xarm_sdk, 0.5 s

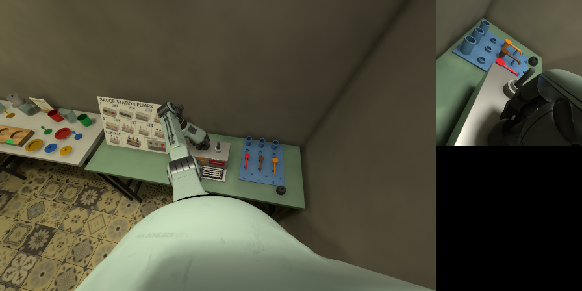R 662 15 137, 1 -1 -100, -46 -89 0, 40, tips 18 27 149, 31 86 150, 8 86 150, -14 52 67. Base. Head -8 56. Camera 99 -10 945, 55 -8 -83, -14 -99 0
arm.set_servo_cartesian([661.8, 14.6, 137.0, 179.9, -0.9, -27.3])
arm.set_gripper_position(292)
arm.move_thumb(18.0, 27.0, 148.6)
arm.move_index(31.2, 85.7, 149.8)
arm.move_middle(8.1, 85.7, 149.8)
arm.move_ring(-13.6, 52.2, 67.4)
base.move(0.0, 0.0, 0.0)
head.move(-8.1, 56.0)

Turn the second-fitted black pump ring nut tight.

arm.set_servo_cartesian([662.3, 15.3, 137.4, 179.9, -0.2, -22.1])
arm.set_gripper_position(318)
arm.move_thumb(18.2, 24.4, 148.7)
arm.move_index(31.2, 87.2, 150.0)
arm.move_middle(8.2, 87.1, 149.8)
base.move(0.1, 0.0, 0.0)
